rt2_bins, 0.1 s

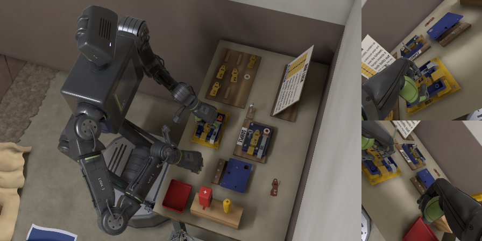R 375 -106 91, 0 -1 -100, 91 41 -1, 0, tips 21 44 80, 18 47 124, 6 44 74, -10 40 66, -22 39 60. L 368 101 37, 2 1 -100, -100 3 -2, 12, tips 18 -28 107, 17 -64 108, 6 -45 63, -10 -42 56, -22 -42 51. Base. Camera 669 -725 1755, -22 42 -88, 94 33 -7

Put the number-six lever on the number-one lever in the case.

0 128 128 128 128 128 128 255 128 128 128 128 128 128 128 128 128 128 128 128 128 128 128 128 128 127 134 129 127 255 128 128 128 128 128 128 128 128 128 128 128 128 128 128 128 128 128 128
